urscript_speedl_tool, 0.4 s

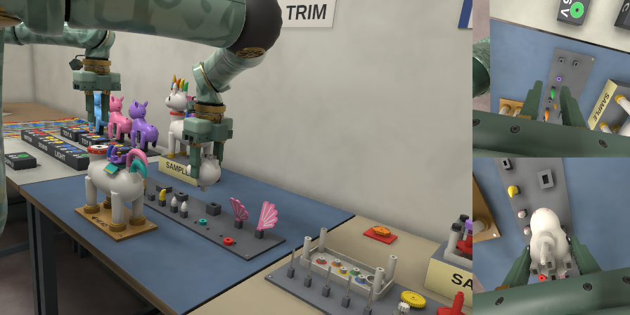R -50 243 789, 0 100 1, 68 0 74, 55. L -361 173 972, 0 100 0, 68 0 74, 28. Base. Camera 355, 2 25 97, 100 -8 0

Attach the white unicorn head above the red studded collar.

speedl(in_tool([0.129, -0.140, -0.102, 0.00, 0.00, 0.00]), a=5) # right
rq_move(149) # right
speedl(in_tool([0.000, 0.000, 0.000, 0.00, 0.00, 0.00]), a=5) # left
rq_move(190) # left
set_base([0.000, 0.000, 0.000])
